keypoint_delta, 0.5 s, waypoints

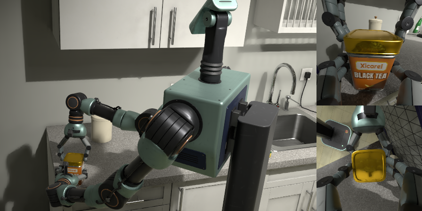R -291 834 1413, -1 97 -23, -100 0 4, 75, tips 0 -47 145, 12 45 146, -12 46 146. L -293 895 1410, 5 17 98, 100 0 -5, 67, tips 0 45 145, 12 -40 147, -12 -40 147. Camera 950, 3 38 93, 100 -7 0

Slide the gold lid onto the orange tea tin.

R501504501511501499488501500t500494500i500507500m500507500 L500500500512501500487501501t500507500i500492500m500492500
